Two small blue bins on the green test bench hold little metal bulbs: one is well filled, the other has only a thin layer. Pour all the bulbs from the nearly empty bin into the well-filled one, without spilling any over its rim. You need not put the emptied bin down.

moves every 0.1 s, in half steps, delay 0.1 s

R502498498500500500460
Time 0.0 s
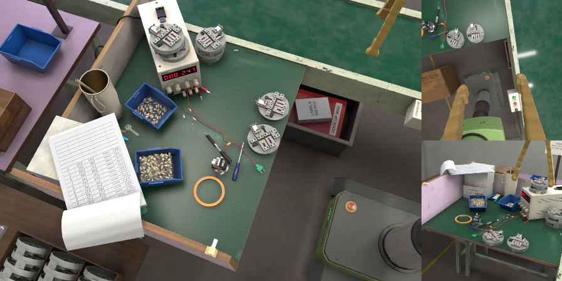C567 R589668386500600500536500593096e686553289

R492502498500500502460
R474510496502500504460
R447522493504502506460
R421532489504502508460
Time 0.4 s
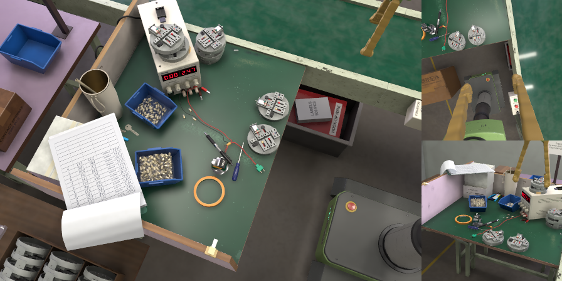C567 R585670385498600502537499593077e685553290

R407538486504502508463
R401540484507502510500
R403538484507502512500
R401538484505502512500
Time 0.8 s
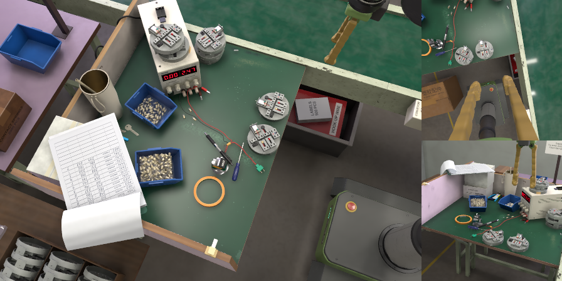C567 R565678382493600506538497592042e676553298

R399538484505502512500
R399538484505504512500
R401536484507504512500
R401538484507502512500
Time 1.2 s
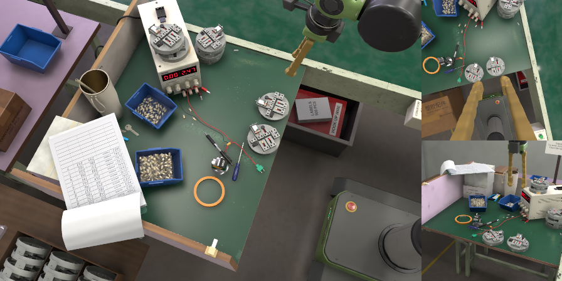C567 R540689379485598512541495591036e658556307

R401538482507502512500
R401538484505502512500
R401538484505502512500
R401538484507502514500
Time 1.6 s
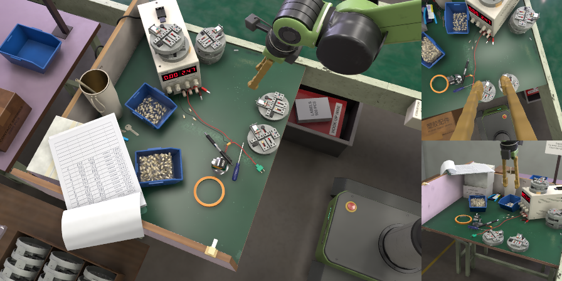C567 R520696376479597516542494590036e647559311

R401536484507502514500
R401538486507502512500
R401538486507502512500
R401538484507504514500
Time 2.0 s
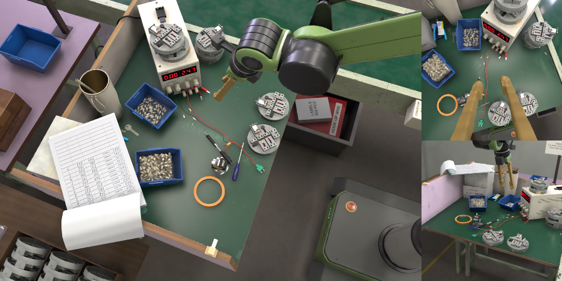C567 R499706373472594521545493589036e630565314

R403540486509504515500
R403542488509502513500
R403542488509502513500
R403544490509504515500
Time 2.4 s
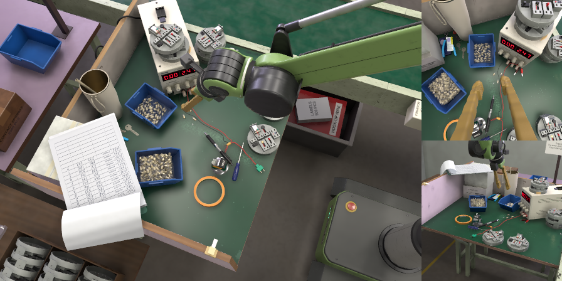C567 R477715370464589528547492588036e614575316

R403546492509504517500
R405550494511504519500
R414552497513504519500
R424552503513504521500
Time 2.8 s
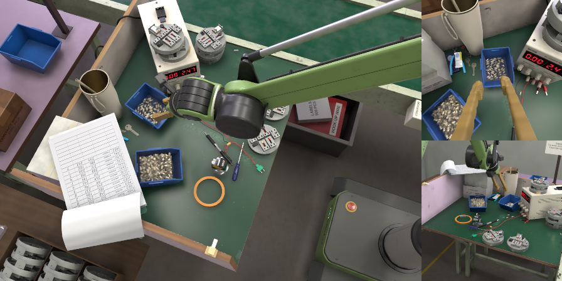C567 R456726369455582536552491585036e598587316

R444546507511504519500
R468530508509502513500
R488514505504502508500
R496504502
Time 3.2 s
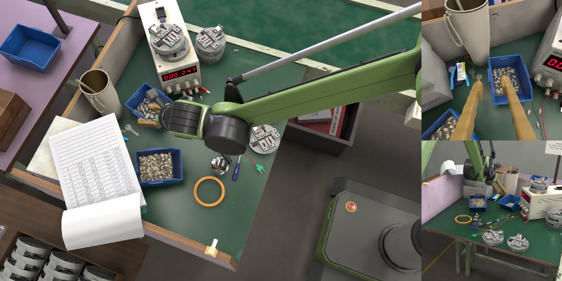C567 R445735370447573543555491583036e586599316

hold
R502496500
hold
hold
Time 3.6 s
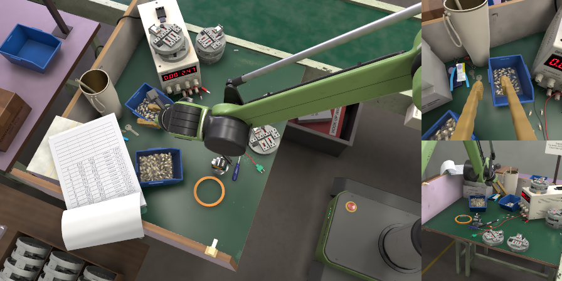C567 R445736370447573543555491583036e586599316

hold
R502494500
hold
hold
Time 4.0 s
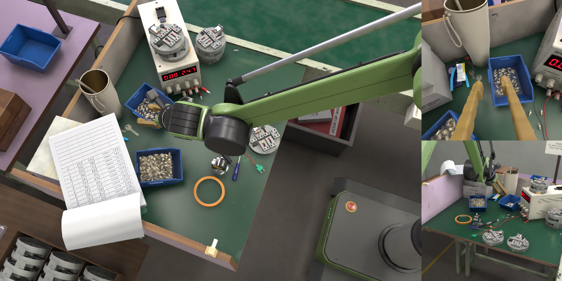C567 R445735370447573543555491583036e586599316

hold
R500510502
R496526504502502502500
R489542509502506502500
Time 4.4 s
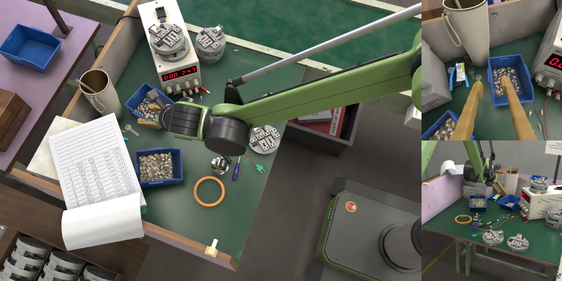C567 R445737371447573543555491583036e586600316

R487550511502508502500
R485552513500506500500
R485546513500504500500
R491532511
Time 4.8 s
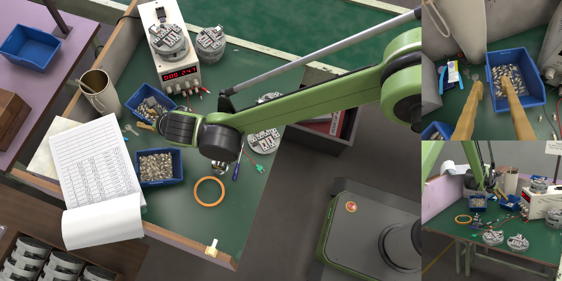C567 R442748373448572546559491580036e580608318

R494520506
R498506502
hold
R502496500500500500464
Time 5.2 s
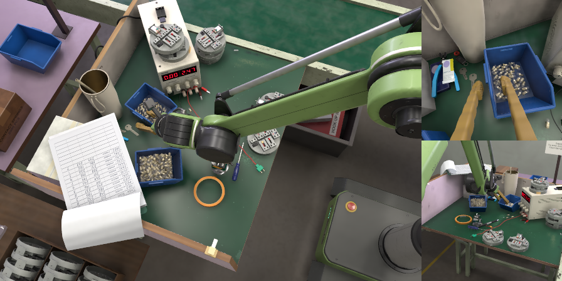C567 R440752375448572547559490580036e577613319

R502496500
hold
hold
hold
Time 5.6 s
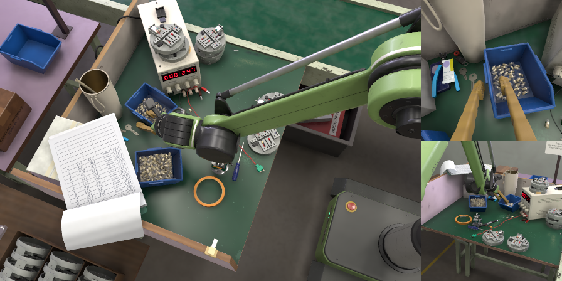C567 R440752375448572547559490580023e577613319

hold
hold
hold
hold
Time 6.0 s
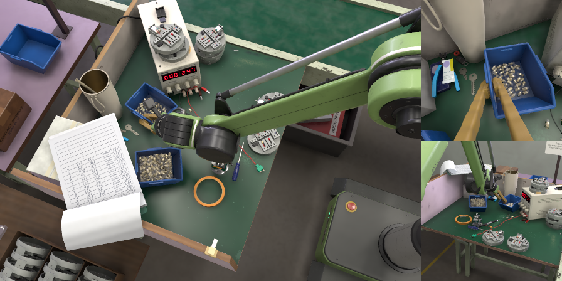C567 R440752375448572547559490580002e577613319

hold
hold
hold
R502486498
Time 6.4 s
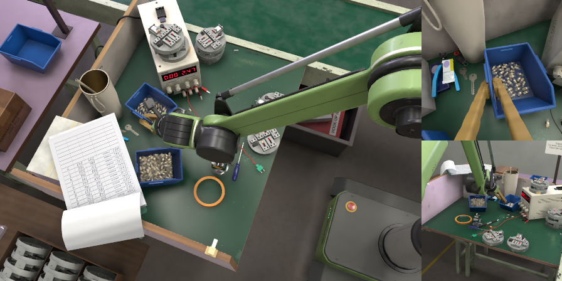C567 R440752375448572547559490580002e577613319

R502474494
R507454480
R512440463500498500500
R523434443496494500500
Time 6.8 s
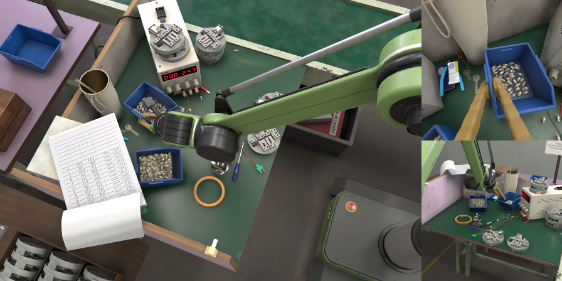C567 R441746372448572547559491580002e579610317

R530438428492492498500
R537444420486490499500
R539448415480488497500
R541454415476488495500
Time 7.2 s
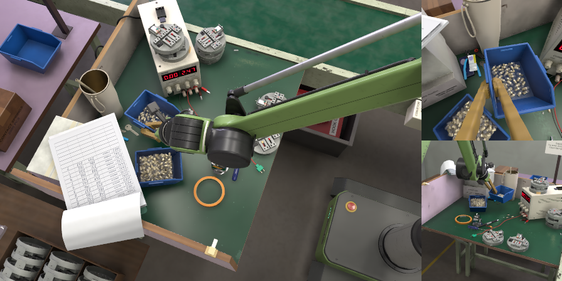C567 R448732354446577535553498585002e591593310

R543456415474488494500
R543458415470488494500
R541458415467488492500
R539462413465488490500
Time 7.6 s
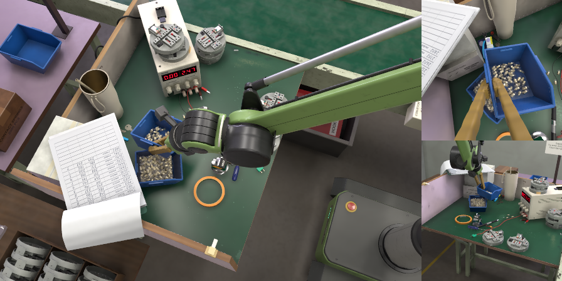C567 R456725338448584516547512587002e599584308

R537464414463490490500
R531466414463490490500
R523468414461490488500
R511472419461492488500
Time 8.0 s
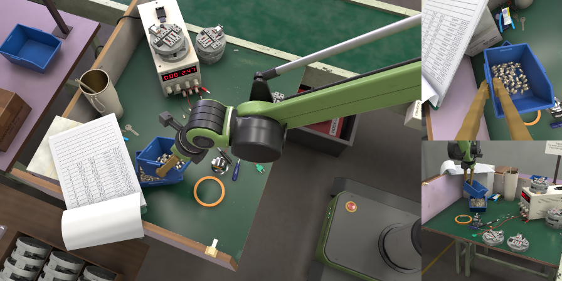C567 R463717317455588487542534584002e608577306

R500478428463494488500
R493484446471496490500
R490490469482498493500
R493494486
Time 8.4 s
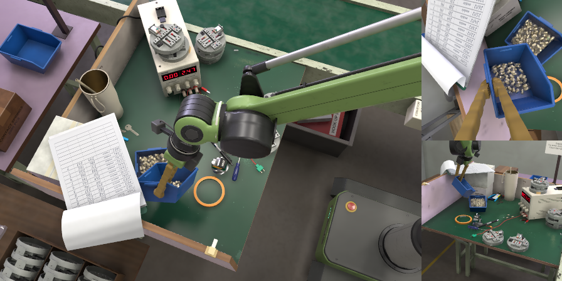C567 R463714306462587468543547577002e606579307

R498496496496500500500
hold
hold
hold
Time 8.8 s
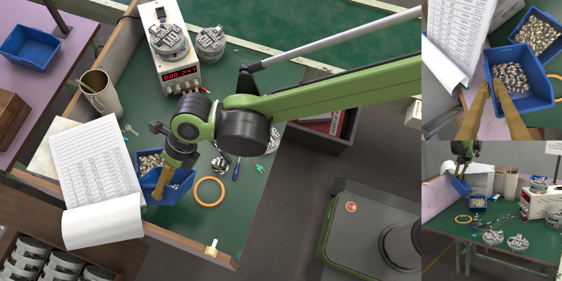C567 R462714305462586466543549576002e605580307

hold
hold
R496498504492504496500
R491498511482508493500
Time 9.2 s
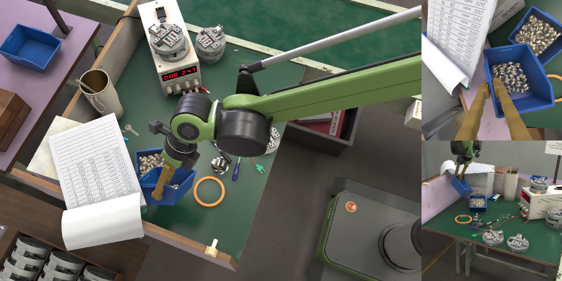C567 R461714305463586464545550574002e604580308

R485498519471510492500
R483496521465512490500
R484496525465512490500
R486498525467512492500
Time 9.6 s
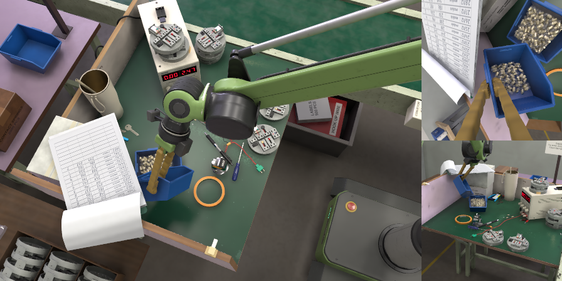C567 R458714310465578448554562557002e598587315

R491498523472512494500
R493496520476508495500
R495496516480506495500
R495496516484506497500
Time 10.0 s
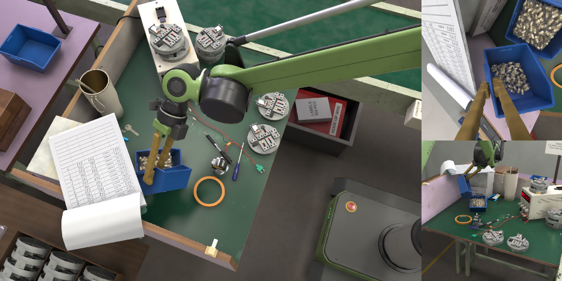C567 R456714314464569437560569541002e595591320

R497496516484506497500
R497496516484506497500
R497498514484506499500
R499498516484506501500
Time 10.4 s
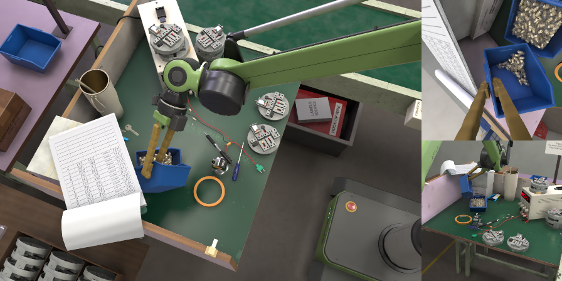C567 R455714318463562431563572530002e592595324

R499496518484506501500
R497498518482504501500
R495496520482504501500
R495496524482506501500
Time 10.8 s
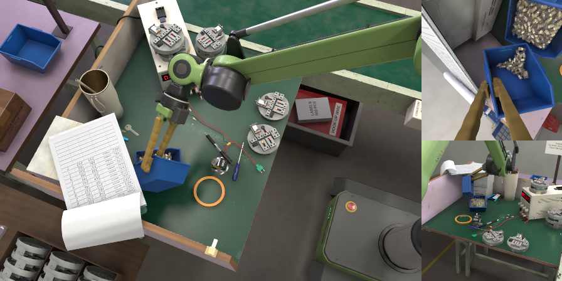C567 R454714322459551424563576516002e590600330

R495496524482508503500
R496496526482508503500
R496496526482506503500
R495496522482506503500
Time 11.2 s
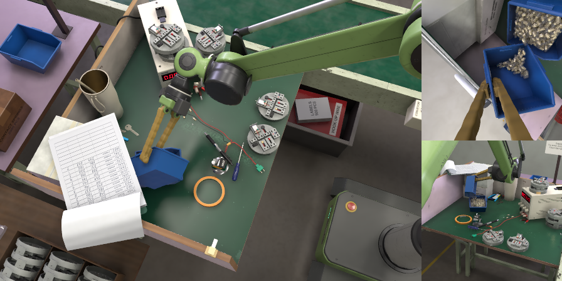C567 R453714327454541421563578504002e589603334

R497496518482506503500
R499496518484506503500
R499498516486506503500
R499498510488506501500
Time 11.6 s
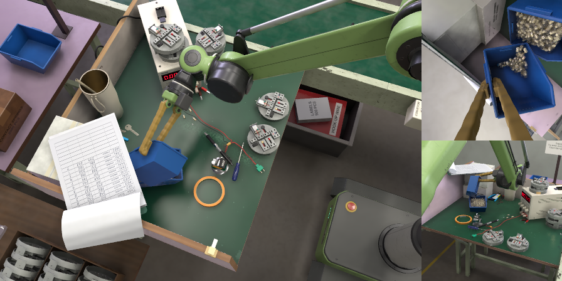C567 R452714331450530419561579492002e587608338

R498498508488506501500
R498498508488504501500
R499498510488504501500
R498498508488504501500
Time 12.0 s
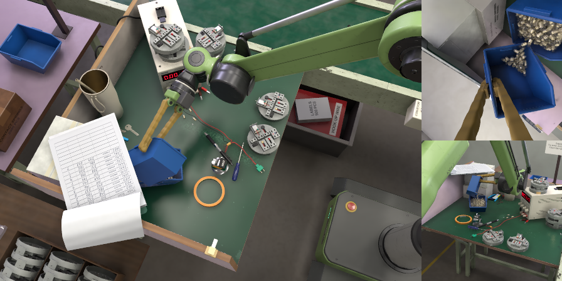C567 R451714333447522418560578483002e586611340

R498498508488504501500
R498498508488504501500
R498498508486506501500
R500498508486506501500
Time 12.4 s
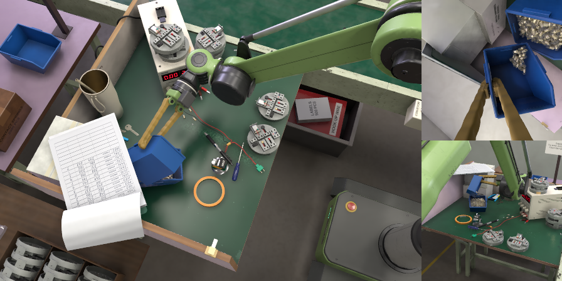C567 R451714335444515419559576474002e584615342

R500498508488504501500
R498498508488504501500
R498498506488504501500
R500498506488504501500
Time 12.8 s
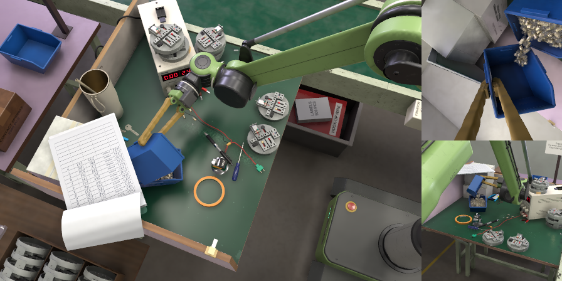C567 R450714337441507420557574464002e583618344

R500498506488506501500
R498500508488506501500
R500500508488504503500
R502498508486504503500
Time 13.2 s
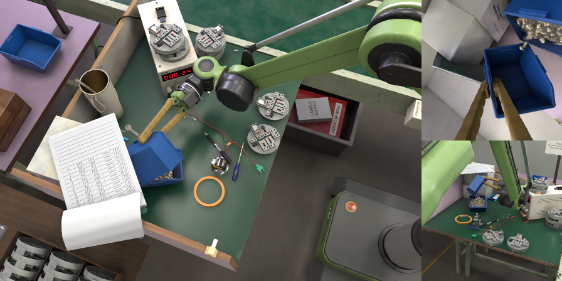C567 R450715339438498422555570455001e582622345

R502498508486506503500
R503498510486506503500
R503498510486506503500
R503498510486506501500
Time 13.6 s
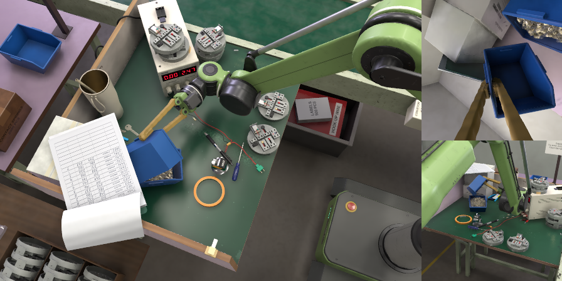C567 R450715341435489425551566445001e580625346

R502498508488506501500
R504498506490504503500
R504498502494502502500
hold
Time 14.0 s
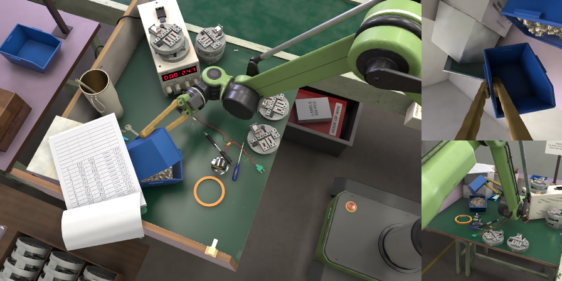C567 R451715342432483428549563439001e580627347

hold
R504492500508504504500
R508488498518508507500
R512486493531512512500
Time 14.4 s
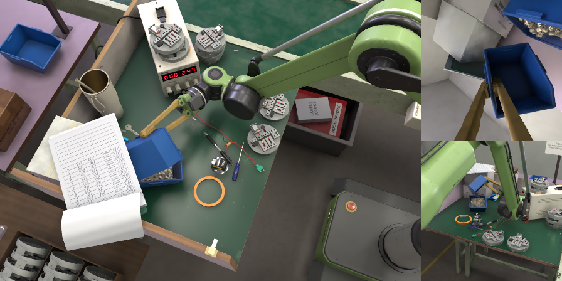C567 R451714342431486429546567442001e581624346

R515486491541516518500
R515488487545514521500
R517492481548512523500
R513500477550510523500
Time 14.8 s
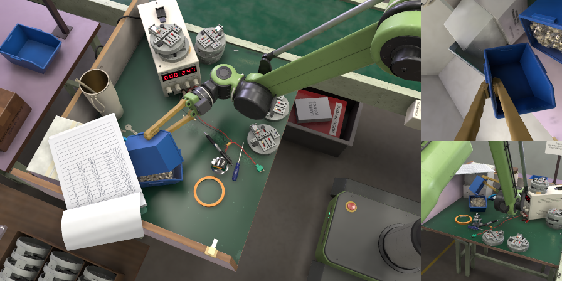C567 R454712340425496434531586460001e585615344

R513506475550508523500
R513514475548504523500
R513522475547500521500
R511528477543498519500
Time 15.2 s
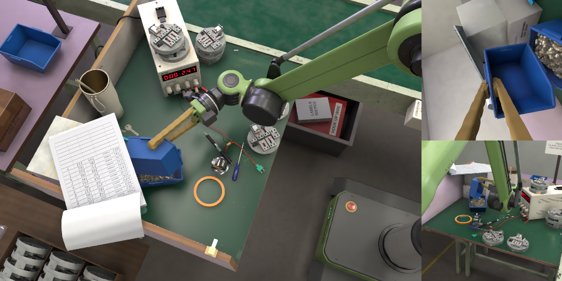C567 R456715335422507438514599493001e588608339

R509530479535498516500
R505528486523498511500
R504520492512498505500
R504510504506500502500
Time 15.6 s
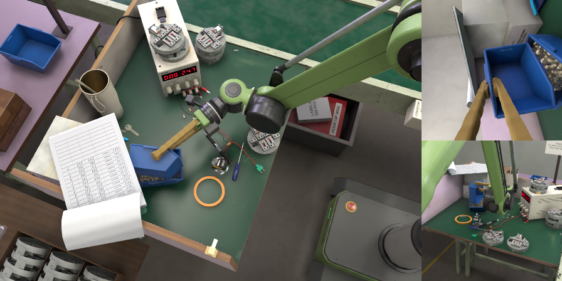C567 R457722331422513439503599517001e586608337

R503500514
R501490518504500498500
R499480518510502495500
R497472520521508491500
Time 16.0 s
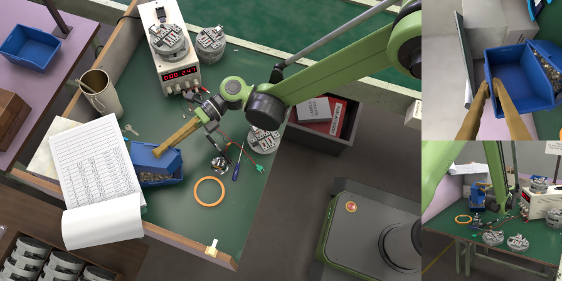C567 R457721335422517440505598521001e588606338

R494470526533512486500
R488476529541516483500
R488488529547518481500
R488500529551518479500
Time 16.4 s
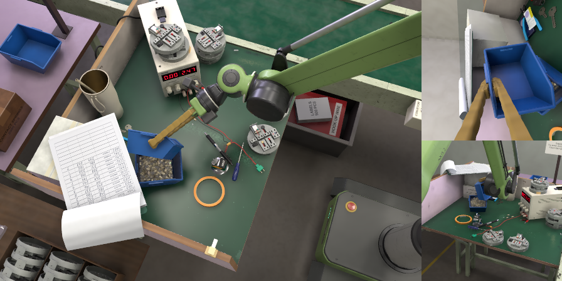C567 R455717340420538453517589543001e595595333

R488510529553518477500
R488522529553518477500
R488528531553518479500
R486536535553518479500
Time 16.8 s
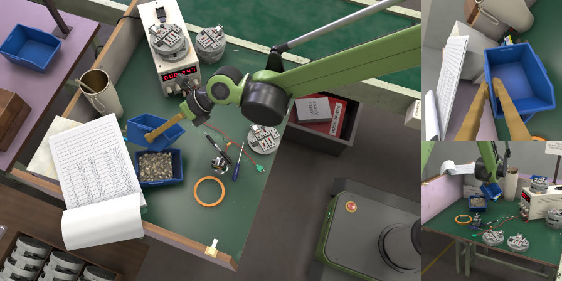C567 R452720346425564483537563568001e601587324

R484542537551520479500
R480550541551520479500
R479554545553518479500
R475560552551518479500
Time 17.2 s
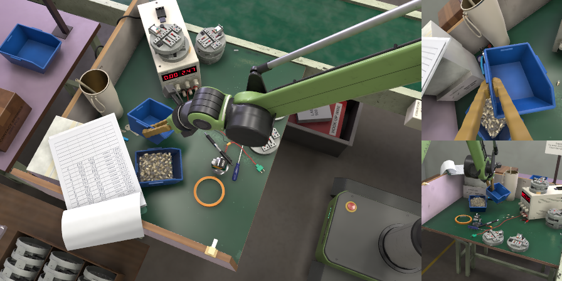C567 R448731356438575522556523580001e593592316

R473562556549518479500
R473558552539514484500
R475550544527510488500
R482538531514506493500
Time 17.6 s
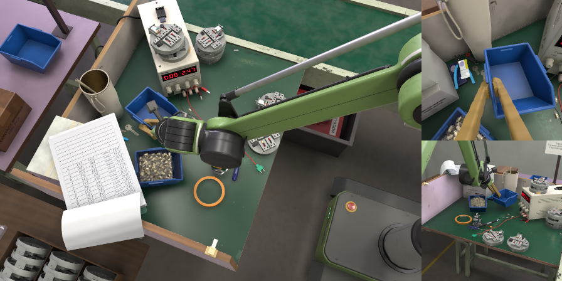C567 R443743366450573547564495577001e583603313

R491524517506502498500
R496510506
hold
hold
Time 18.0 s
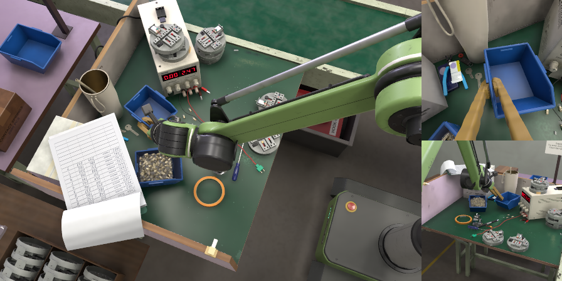C567 R440748370452571551565490575001e577611314

hold
R502504498
R504514498
R502516498
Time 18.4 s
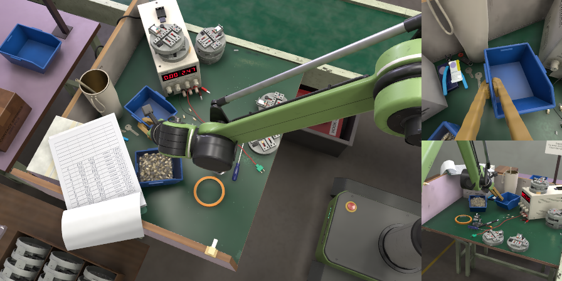C567 R441749369452571551565490575001e577611314

R502512500498500500500
R502508500
R502504500
hold
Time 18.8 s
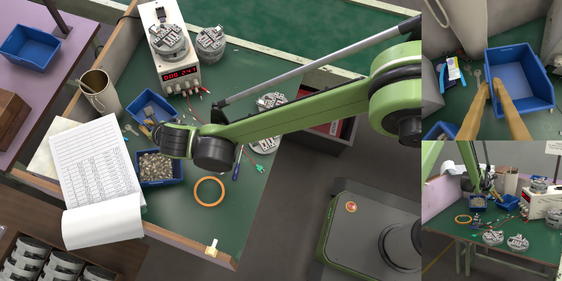C567 R441752369452572550565491576001e576613315

hold
hold
R502498500500500502530
hold
hold
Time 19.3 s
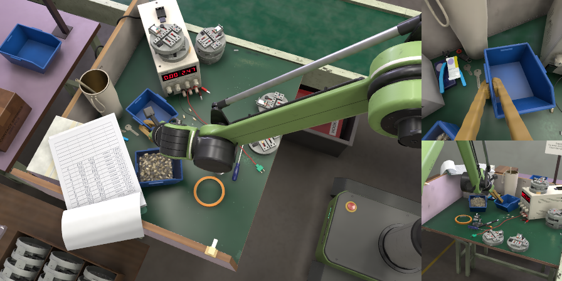C567 R441752369451572550565491576004e576613315

hold
hold
hold
hold
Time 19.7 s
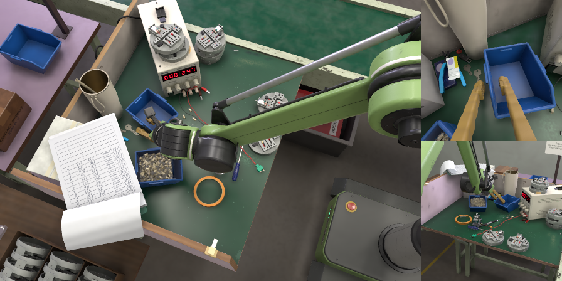C567 R441752369451572550565491576034e576613315

hold
R502492498
R506484494502500500500
R513468487
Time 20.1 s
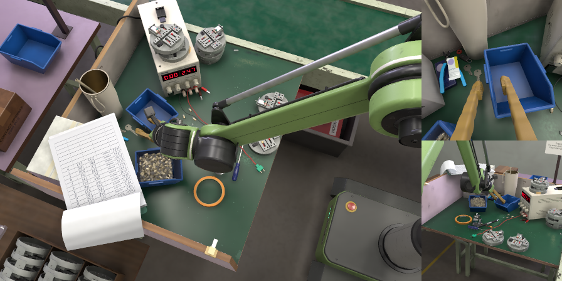C567 R441751369451571550565491576036e577612314

R523448479
R530432472496496498500
R536426470492490493500
R540426471487484491540
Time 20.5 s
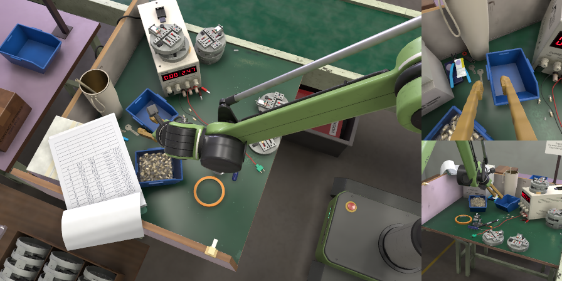C567 R446740364451573548563491577036e582604312

R542428471483480489540
R546434473483480487540
R551436475483480487540
R555438477485482491540
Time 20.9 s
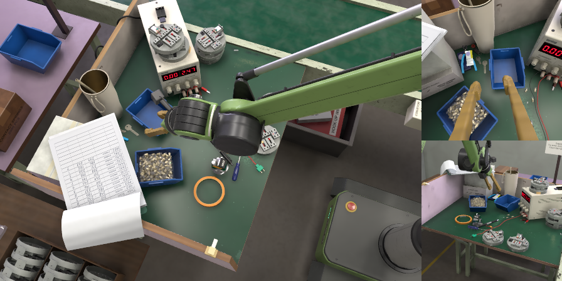C567 R455726358453582533551495586050e595589312

R557440480488486493540
R549452485492490495533
R538468492
R522482497
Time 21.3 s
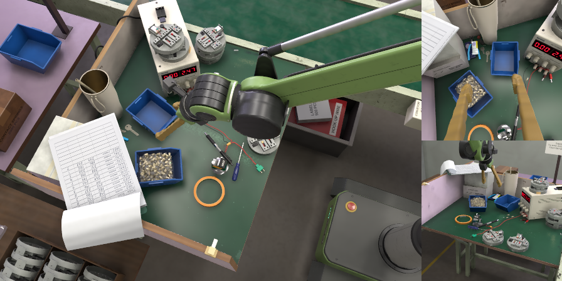C567 R467714354454586521543500590090e610576312

hold
hold
hold
hold
